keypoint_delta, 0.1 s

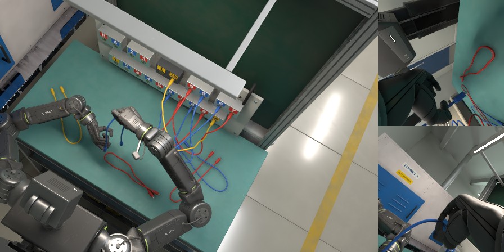R -91 1294 543, -58 68 45, -50 -73 46, 0, tips 15 30 90, 16 44 92, 5 38 53, -8 36 47, -18 35 43. L -112 1546 544, 92 39 -8, 14 -13 98, 13, tips 14 -21 90, 14 -57 91, 5 -37 63, -8 -33 56, -18 -33 50. Base. Camera 1710, 12 92 37, 99 -13 0

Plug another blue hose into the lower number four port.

R500500500503503498498497502t501507497i502491494r500499500l500500500 L504503500t500499500i500500500m500500499r500500500l500500500 B500500500
